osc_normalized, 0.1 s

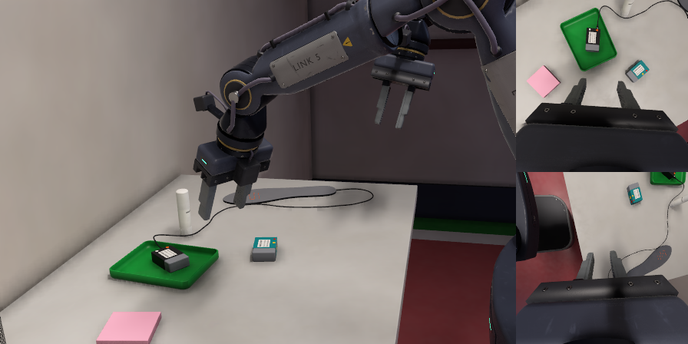R 380 -221 974, 21 31 -93, 98 -1 21, 30. L 589 110 905, 37 -21 -91, -50 -87 0, 58. Camera 197 892 1241, 37 -88 -31, -93 -37 -6

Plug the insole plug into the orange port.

done
